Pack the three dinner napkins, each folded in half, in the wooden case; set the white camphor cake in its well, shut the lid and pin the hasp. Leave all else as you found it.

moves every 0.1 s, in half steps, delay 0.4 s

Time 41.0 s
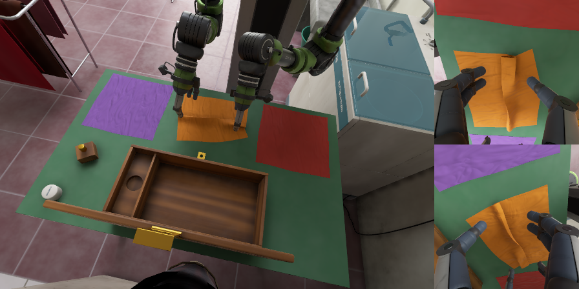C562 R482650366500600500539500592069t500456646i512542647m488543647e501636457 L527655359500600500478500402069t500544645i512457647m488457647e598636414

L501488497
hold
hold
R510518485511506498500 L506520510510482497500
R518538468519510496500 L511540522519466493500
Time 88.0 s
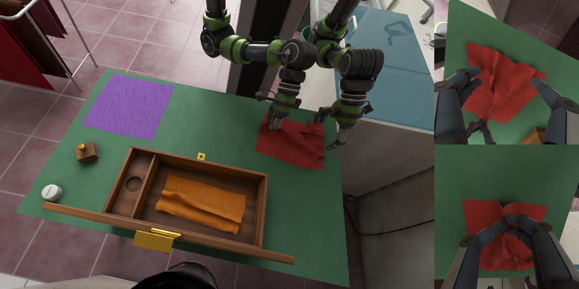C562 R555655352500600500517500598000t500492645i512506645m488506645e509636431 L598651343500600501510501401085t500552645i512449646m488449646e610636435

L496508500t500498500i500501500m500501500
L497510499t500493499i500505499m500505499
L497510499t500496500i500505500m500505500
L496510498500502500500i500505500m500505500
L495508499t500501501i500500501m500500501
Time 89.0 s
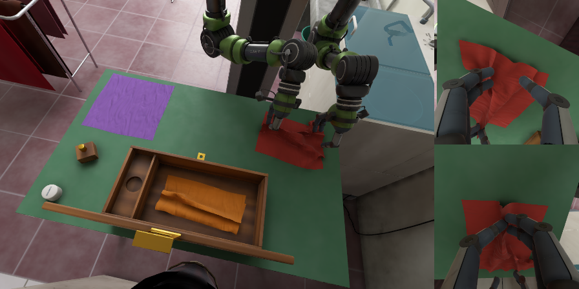C562 R555655352500600500517500598000t500492645i512506645m488506645e509636431 L596655341500600501509501400043t500530645i512470647m488470647e610635435

L497522499t500503501
L498526501m500499500
L499526503
L499524503
L499518503
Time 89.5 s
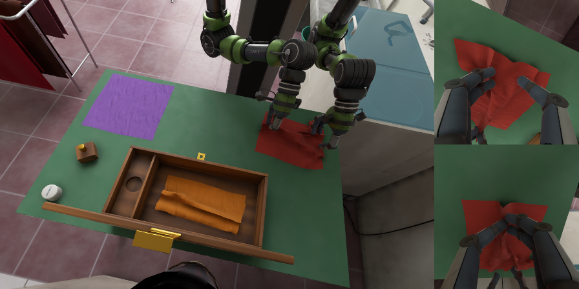C562 R555655352500600500517500598000t500492645i512506645m488506645e509636431 L596658341500600501508501400038t500528645i512472646m488473646e610635436

hold
L499506503
hold
hold
Lt500498500i500501501m500501501
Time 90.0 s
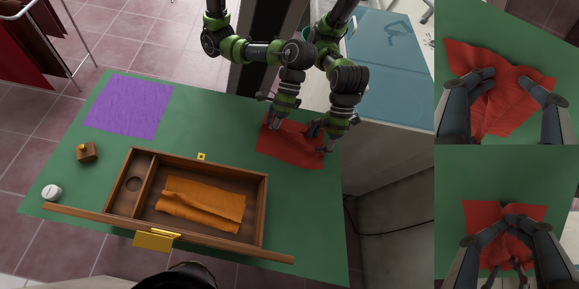C562 R555655352500600500517500598000t500492645i512506645m488506645e509636431 L595663341500600501508501400040t500529646i512472646m488472646e610635438

L499502503t500490500i500509500m500509500
Lt500488500i500512500m500512500
Lt500494500i500506500m500505500
Lt500493498i500506499m500505499
Lt500486495i500510497m500509497
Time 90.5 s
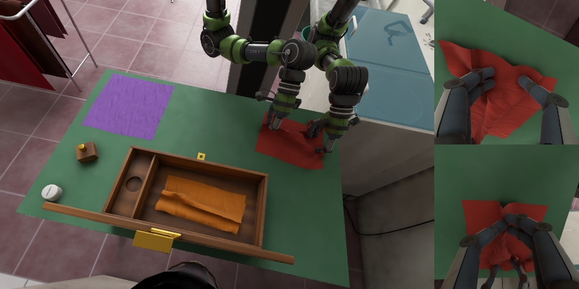C562 R555655352500600500517500598000t500492645i512506645m488506645e509636431 L595663341500600501508501400037t500527646i512473647m488473647e611635438

Lt500484494i500512496m500512496
Li500511497
Lt500493497i500507498m500507498
Lt500497500m500503500
Lt500500501i500502500m500501501
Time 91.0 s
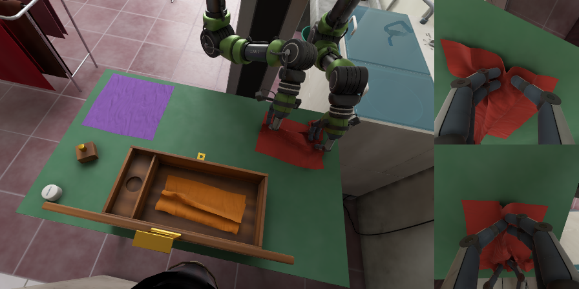C562 R555655352500600500517500598000t500492645i512506645m488506645e509636431 L595664341500600501508501400006t500510642i512486645m488487644e611635438

Lt500502502i500500501m500499501
Lt500503502i500499501m500499501
Lt500503502m500498501
Lt500503502i500499501
Lt500498502i500506500m500505500
Lt500497501
hold
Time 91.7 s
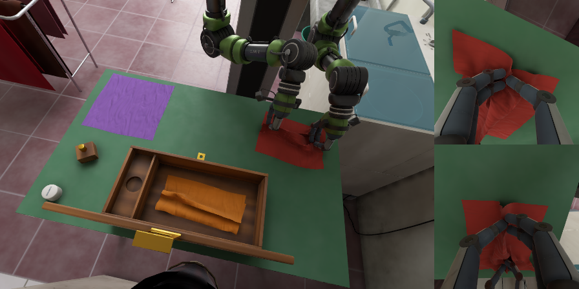C562 R555655352500600500517500598000t500492645i512506645m488506645e509636430 L595664341500600501508501400001t500509643i512490645m488490645e611635438

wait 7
L499498503
L499492503
R498496501500502500500 L501480502
R497492499500504500500 L504468502
R497486499500506500500 L508456502497498499500
R495484499500508500500 L510450505
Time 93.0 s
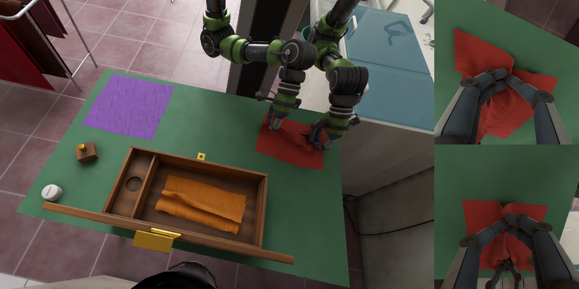C562 R555655352500600500517500598000t500492645i512506645m488506645e509636431 L595663341500600501508501400000t500508645i512492646m488493645e611635438

R496482500500508500500 L510450505
R496484500500506500500 L510456505500498500500
R497490499500504500500 L507470503500498500500
hold
R498498501
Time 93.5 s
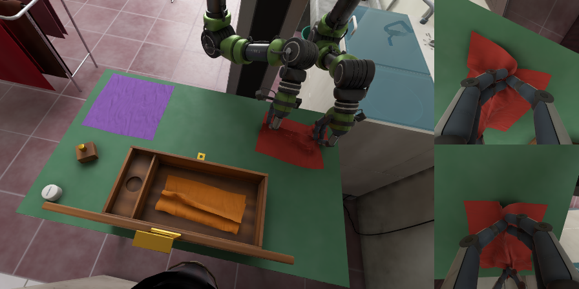C562 R555653352500600500521500598000t500492645i512506645m488506645e510635429 L597656341500600500508500400000t500508645i512493645m488494645e610635436

L499498503
hold
hold
R496478498496500500500 L496478498497500499500
R493456492494500501500 L492456491493502500500
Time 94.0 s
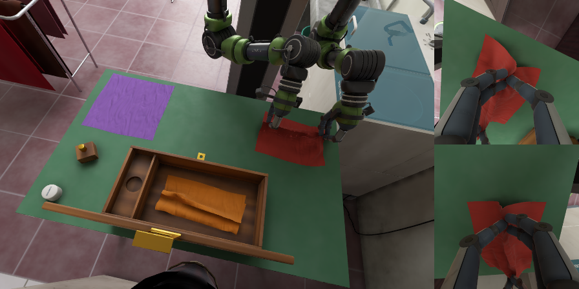C562 R554652352500600500523500597000t500492645i512506645m488506645e510635429 L598651341500600500509500400000t500508645i512493645m488494645e609636434

R481432481489500502500 L481432481490506499500
R466422471489500502500 L465422472488508500500
R436426464489500502500 L438426467490512499500
R410440463492500502500 L410440467493516500500
R380460472 L381460473496520500500
R360476481497502502500 L360476484497520499500
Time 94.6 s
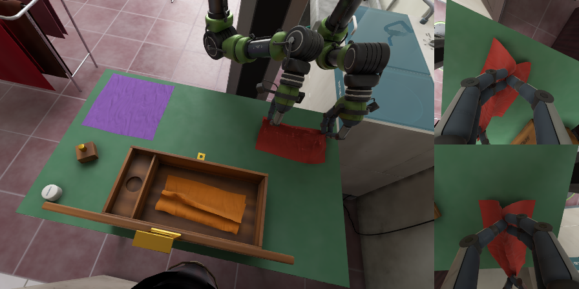C562 R552643349499600495523505597000t500492645i512506645m488506645e512634426 L595642338500600495507495400000t500508645i512494645m488494645e609636428

R344490489 L346488492498520501500
R339498492498504501500 L339496496498520501500
R337500493498504501500 L338500495499520503500
R342500490498506501500 L340500491499520503500
R350500480499510503500 L350500480501516502500
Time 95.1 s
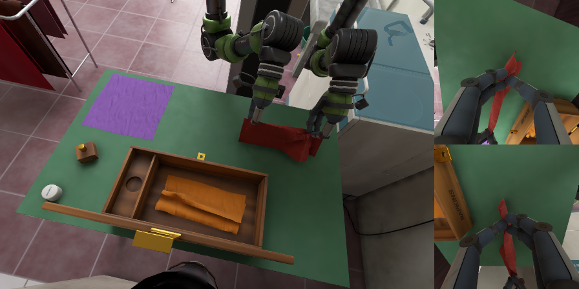C562 R531634343498600492523508597000t500492645i512506645m488506645e508635424 L575634333500600492495492400000t500508645i512494645m488494645e605637415

R366498466501514502500 L366498466500514500500
R390498445501514502500 L390498445
R415498428503514501500 L416500427501504502500
R442502411503510501500 L442502411504500502500
R460504403504506500500 L462506402505500501500
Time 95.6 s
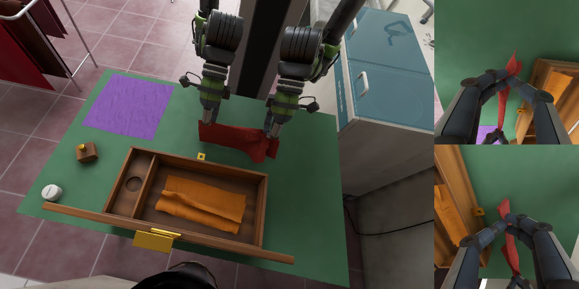C562 R495635339498600491529509595000t500492645i512506645m488506645e499636427 L539634330499600492481492402000t500508645i512494645m488494645e589633401

R474512402506502499500 L476512398507500500500
R478520406506502499500 L483522403507500500500
R483532414505500497500 L487534412507500500500
R485544425505500497500 L489544423506500499500
R487554436503498498500 L490554433
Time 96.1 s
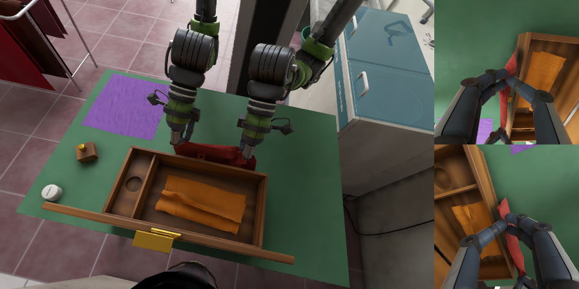C562 R482636321498600495535505594000t500492645i512506645m488506645e496631410 L525635312499600495479495402000t500508645i512494645m488494645e578626387

R489560443 L490560441502500499500
R490562448500498500500 L491564447
R492560451 L492560449
R492550451 L492552451
R492538451494500501500 L492538451495500503500
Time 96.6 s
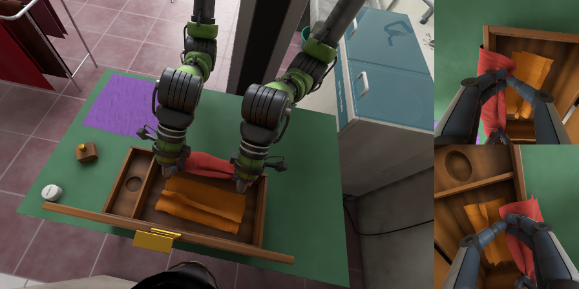C562 R478645304500600500535500594000t500492645i512506645m488506645e494626399 L522645296500600500479500402000t500508645i512494645m488494645e574621377

R491524450490500503500 L492524451490500503500
R490512452487500505500 L492512451486500504500
R492504456485498507500 L491504454483500503500
R493500462485498507500 L493502462485500502500
R496498474 L497500476
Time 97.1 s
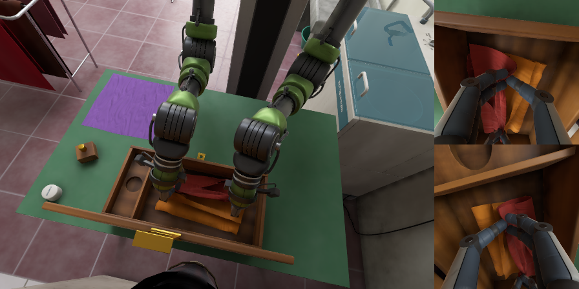C562 R476655295500600499534501594000t500492645i512506645m488506645e493624395 L520655286500600499479499402000t500508645i512494645m488494645e573618373

R498498489494500501500 L498498489
L501498497498500501500
hold
hold
hold
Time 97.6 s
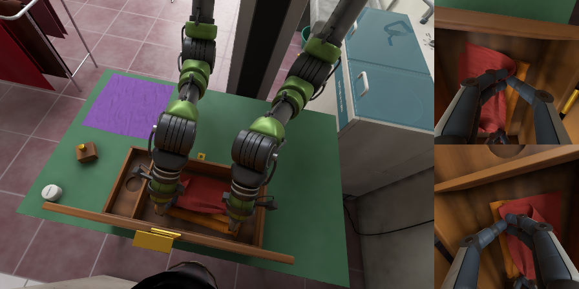C562 R475656286496599490533510594000t500492645i512506645m488506645e493622392 L518656277498600490480490403000t500508645i512494645m488494645e572615370

hold
hold
R503498501 L504498502
hold
hold
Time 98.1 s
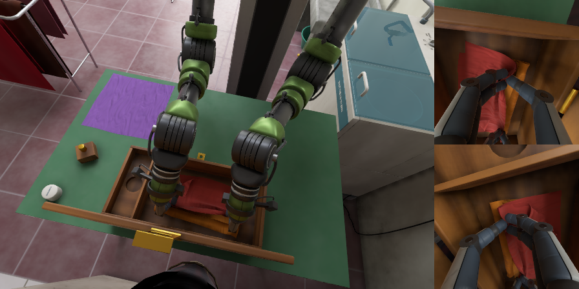C562 R475656286496599490533511594000t500492645i512506645m488506645e493622392 L518656277498599490480490403000t500508645i512494645m488494645e572615370

hold
Rt500496501i500505502m500505502 L501496502t500503500i500496501m500495501
R501496502t500485501i500516502m500515502 L501494502t500513501i500486502m500485502
R501494502t500476500i500524501m500527501 L501492502t500523500i500476501m500475501
R501492502t500474500i500526500m500527500 L502492503t500526500i500474500m500474500
R502492503t500475500i500526500m500526500 L502492503t500526500i500474500m500474500
R502492503t500480500i500522500m500520500 L502492503t500521500i500478500m500478500
R500490504i500514500 L502490503m500486500
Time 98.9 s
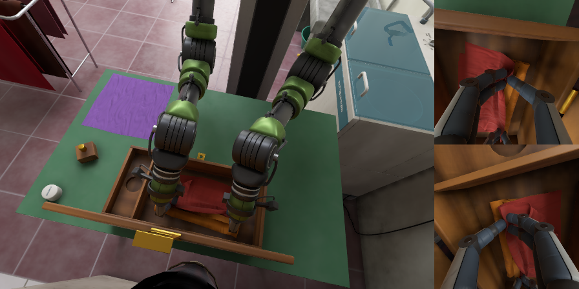C562 R475656286496599490533511594006t500488645i512511646m488511646e493622392 L519656277498599490480490403005t500512645i512490646m488490646e572615370

R500486504 L500488504
R501476506 L501476506
R502462508 L502464508
R502452508 L502450508
R502448508 L503448510
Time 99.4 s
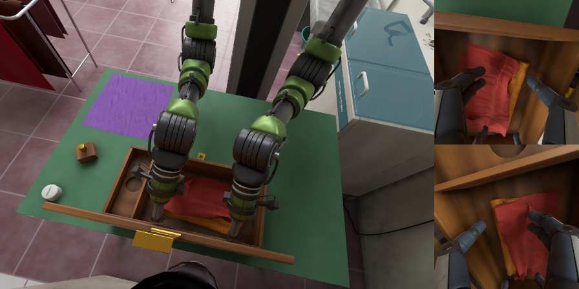C562 R475655286496599490533511594077t500452646i512546647m488547647e493622392 L519654277498599490480490403077t500548646i512454647m488454647e572616370

R501462506 L501462506
R502478503
hold
L501498502
hold
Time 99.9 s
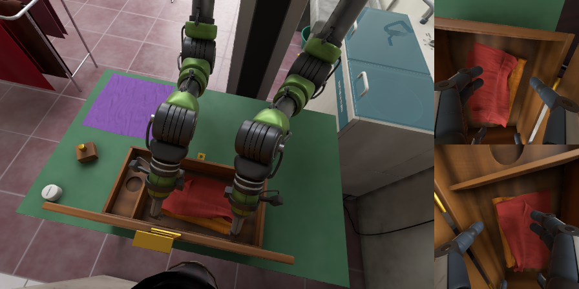C562 R475647287496599489533511594079t500451645i512548646m488548647e493621391 L519646278498599490480489403079t500549645i512452647m488453647e572615370

hold
R508500505501518497500t500509500i500491500m500492500 L510494505
R511502507500534493500t500512500i500488500m500488500 L520490509
R517504509501548490500t500512500i500488500m500488500 L526488512
R519504508501552490500t500512500i500488500m500488500 L531486512
R519504508501554490500t500512500i500488500m500488500 L531486512
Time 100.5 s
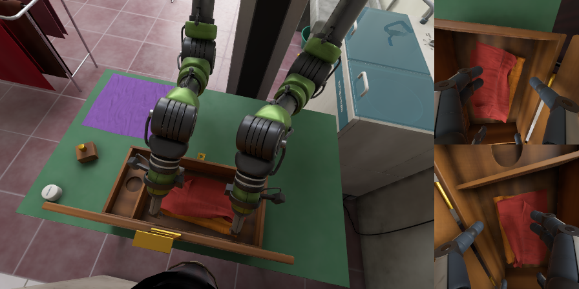C562 R475645287496599490533511594079t500451645i512548646m488548647e493621391 L519645278498599490480490403079t500549645i512452647m488453647e572615370

R519504508501556490500t500511500i500488500m500488500 L532486514
R519504508501556490500t500504499i500497499m500497499 L531486512
R519504508501556490500t500503500i500498500m500497500 L532486514
R519504508501556490500t500503499i500498499m500497499 L531486512
R518504510502556487500t500509498i500493499m500492499 L530486515
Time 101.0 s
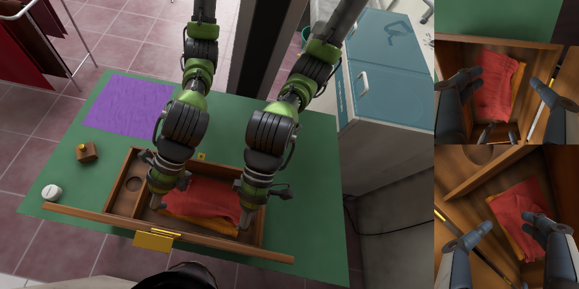C562 R478646289500600491564507577042t500470646i512529647m488530647e495620389 L524643280498599490480490403079t500549645i512452647m488453647e575618372

R520504509502556487500t500501500i500499500m500499500 L529486513
R520504509502556487500t500505499i500496500m500496500 L531486512
R519504508501556490500t500497501i500501501m500501501 L531486512
R517504509501556490500 L532486514
R518506510501556490500 L529486513
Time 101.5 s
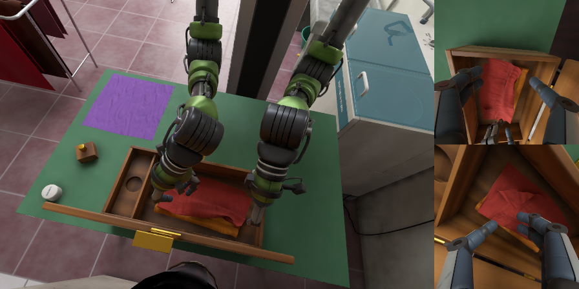C562 R482648290505599491589500545026t500479644i512522646m488522646e498618386 L530640283498599490480490403079t500549645i512452647m488453647e578620374

R518504510503556489500 L529486513
R519506508503554489500 L529488513
R517510509503550489500 L528488511
R513524506505536492500 L520490509
R506536506509520495500
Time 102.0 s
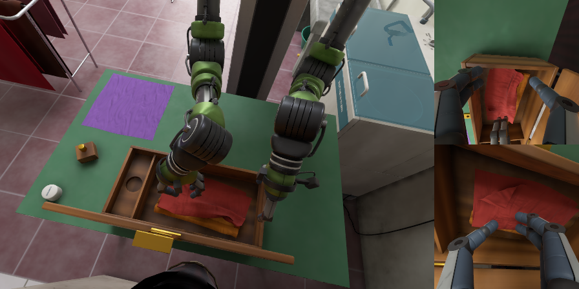C562 R486649292509599488600492505029t500477645i512523647m488522647e499615382 L536637285498599490479489403079t500549645i512452647m488453647e581622375

R503542505510506497500
R500542504510502497500 L501498502
R499532505506500499500
R496520509504500500500
R493510516
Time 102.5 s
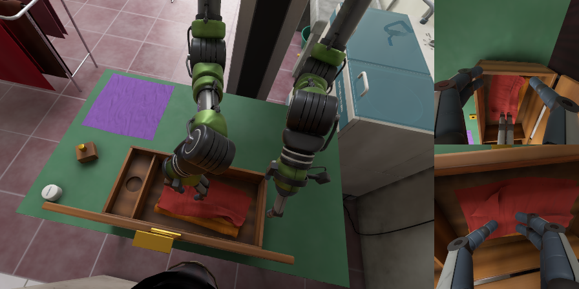C562 R489654293511599489596487477029t500476645i512523647m488522647e499613380 L541636287498599490480490403079t500549645i512452647m488453647e583623376

R490504522502500499500
R485500525502500499500
R485500525
R485500525t500499501
R486500527503500501500
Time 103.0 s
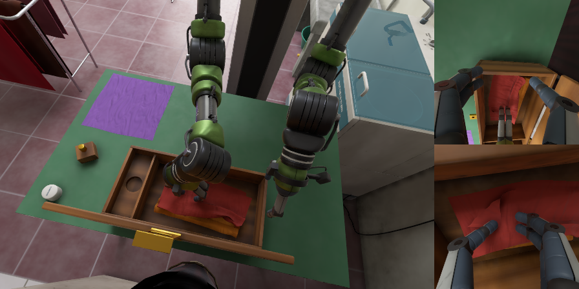C562 R488659294512599493596487476029t500476645i512523647m488522647e498613380 L541636287498599490480490403079t500549645i512452647m488453647e583623376

R484500528
R485502525
R485504525503500498500
R485504525
R485504525503500501500t500498500
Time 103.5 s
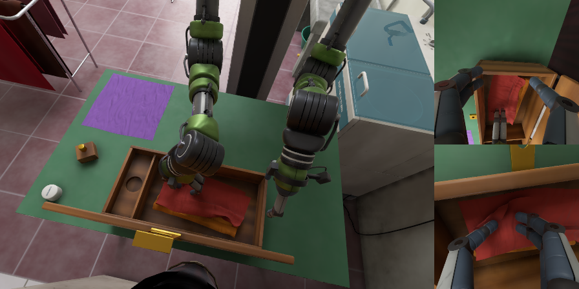C562 R485659299513599495596487476029t500477645i512523647m488522647e497616384 L541636287498599490480490403079t500549645i512452647m488453647e583623376

R485504525502500503500t500497501
R485504525503500505500t500496501
R486500523501500506500
R490488515499500510500t500495501
R496472505497496514500
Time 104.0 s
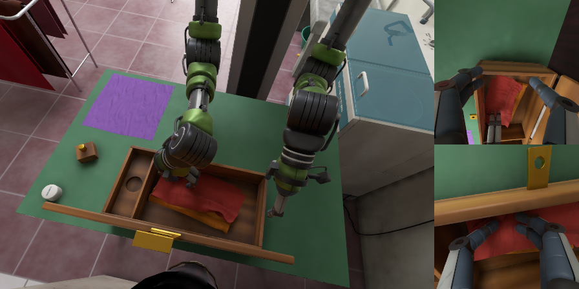C562 R482660304512599496596487476027t500478645i512523647m488522647e496619387 L541636287498599490480490403079t500549645i512452647m488453647e583623376

R502452492491484517500
R505438478487470517500t500501500
R508432470485458518500
R506436468484454516500t500502500
R505454478488466512500
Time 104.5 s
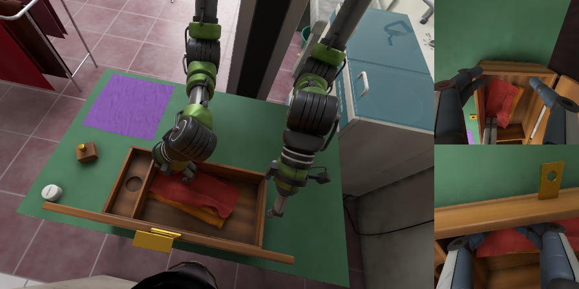C562 R479658307506600496597493477032t500474646i512523647m488522647e497621390 L541636287498599490480490403079t500549645i512452647m488453647e582623376

hold
hold
hold
R500498500
hold
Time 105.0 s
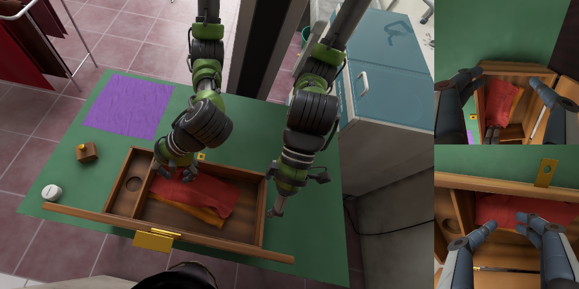C562 R480646301497599487600503503030t500475646i512523647m488522647e499621390 L541635287498599490480490403079t500549645i512452647m488453647e582623376

Rt500488501i500509501m500507500
Rt500484502i500511502
Rt500484502i500511502m500507500
Rt500484500i500511501m500506500
Rt500484500i500511501
Rt500484499i500511500
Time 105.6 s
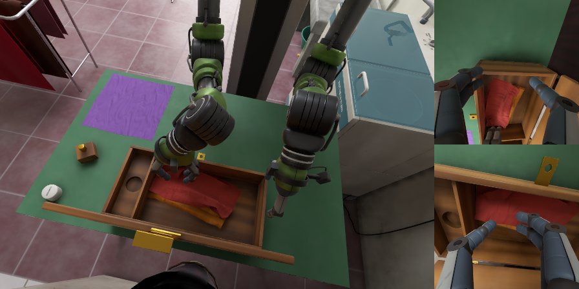C562 R480645301497599486600504505044t500467647i512529648m488527647e499621390 L541636287498599490480490403079t500549645i512452647m488453647e583623376

Rt500487499i500511500
Rt500489499i500511500
Rt500491499i500510499
Rt500492499i500509498
Rt500493499i500507498
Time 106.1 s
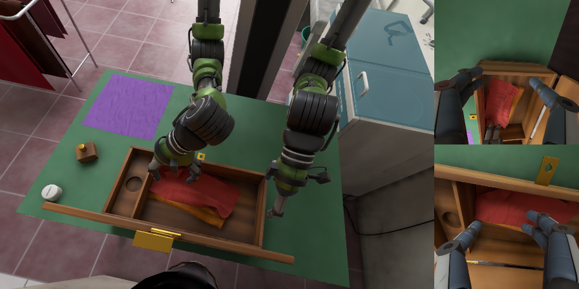C562 R480645301497599486600504505078t500443647i512545649m488532647e499621390 L541636287498599490480490403079t500549645i512452647m488453647e583623376

Rt500495499i500505498
Ri500503499
hold
R502498503499500503500 L507498503
R503496505504504514500 L526496505498492501500
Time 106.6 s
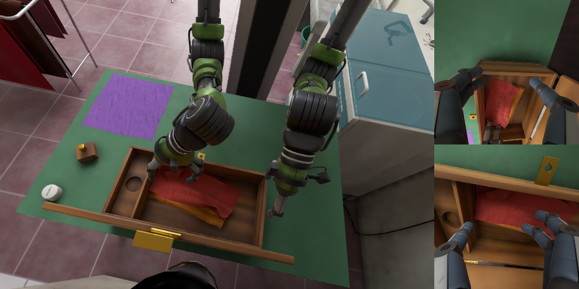C562 R480645301497599486600504505097t500431646i512557647m488533647e499621390 L541636287498599490480490403079t500549645i512452647m488453647e583623376

R507494508508512528500 L555494509499484503500
R510490508510518540500 L582492512499476503500
R512488509513522548500 L599492513501472502500
R513488511513524553500 L606490513501470502500
R512488512514524555500 L604490514502470503500
R508496514513522553500 L596490512501472502500
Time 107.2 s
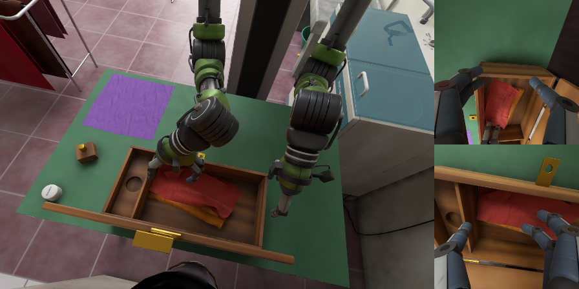C562 R480645301487599489599513501098t500430646i512559647m488533647e502620389 L546635287498599489485489402079t500549645i512452647m488453647e585625378

R504502514511518549500 L582492512501476502500
R499518517508512540500 L555494509
R494528517505506532500 L529498506500492500500
R490534518502502520500 L509498504
R486530515503502512500
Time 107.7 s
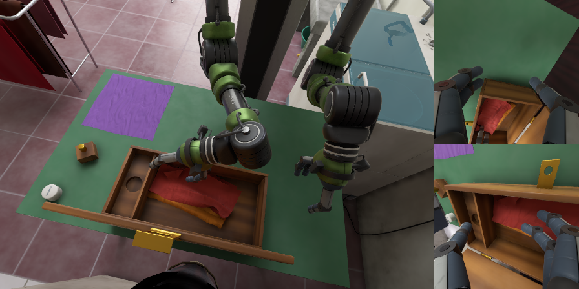C562 R482643304451587503587549488098t500430645i512559647m488533647e510616384 L567633290498599490506490401079t500549645i512452647m488453647e593628381

R486524511
R485516507
R489510504
hold
hold
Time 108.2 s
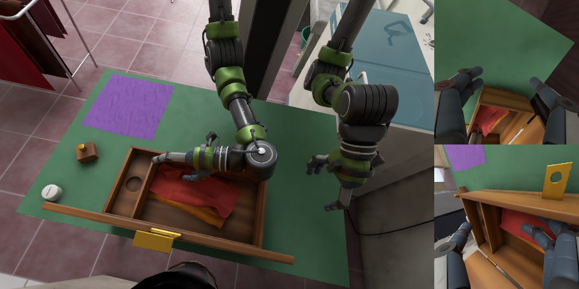C562 R480648307436577508576564487098t500430645i512559647m488533647e511616385 L572633290498599490511490401079t500549645i512452647m488453647e594628382

hold
hold
hold
hold
L498498504
hold
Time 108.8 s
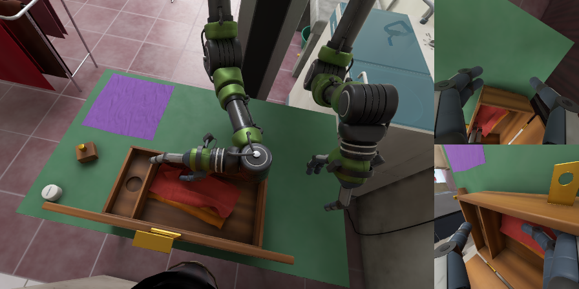C562 R478650307436576509575565487098t500430645i512559647m488533647e510616385 L572633290498599490511490401079t500549645i512452647m488453647e594628381

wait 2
R495500503
R490502506
R484502508
R479502508
R476500507
R475500506
R475498506
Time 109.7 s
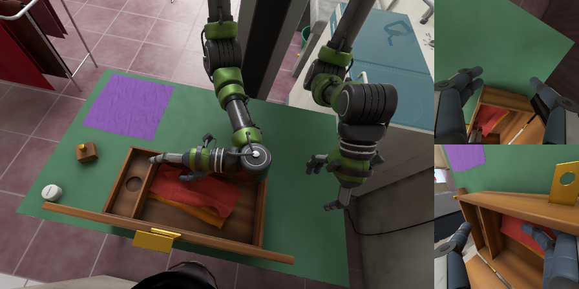C562 R478650307436576509575565487098t500430645i512559647m488533647e510617385 L572633291498599490511490401079t500549645i512452647m488453647e594628382

R475498508
R475498508
R476498507
R476498507
R476498507
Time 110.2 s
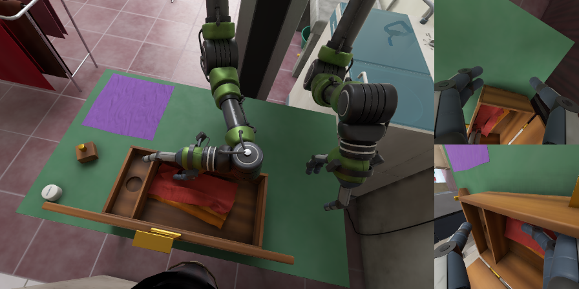C562 R473651308436576509575565487098t500430645i512559647m488533647e508618387 L572633291498599490511490401079t500549645i512452647m488453647e594628382

R475500508
R476498507
R476498507
R476498507
R476500507
